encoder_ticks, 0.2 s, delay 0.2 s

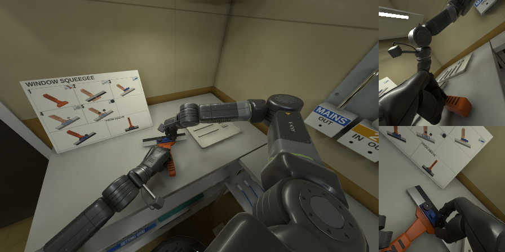R joints 98 67 -101 119 52 -61 64, 493 -283 835, 0 0 -100, 100 -2 0, 21, tips 15 28 125, 24 64 126, 7 65 126, -10 40 66, -22 39 59. L joints 51 12 -73 108 19 -34 28, 392 -209 831, 25 -57 -78, -31 72 -62, 0, tips 21 -44 80, 17 -48 125, 6 -44 74, -10 -40 66, -22 -39 60. Torso joints 209. Base. Head -39 36. Camera 122 -56 1302, 55 -50 -67, -62 -78 8
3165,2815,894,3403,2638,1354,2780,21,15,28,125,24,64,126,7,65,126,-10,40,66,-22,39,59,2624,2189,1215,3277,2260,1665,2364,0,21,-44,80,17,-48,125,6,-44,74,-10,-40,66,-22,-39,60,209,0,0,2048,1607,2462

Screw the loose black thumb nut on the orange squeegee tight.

3164,2812,895,3401,2639,1355,2778,2,21,72,102,21,43,117,5,44,115,-10,40,63,-20,39,56,2616,2188,1208,3263,2257,1664,2362,0,22,-44,80,21,-33,118,6,-44,75,-10,-40,66,-22,-39,60,209,0,0,2048,1607,2462
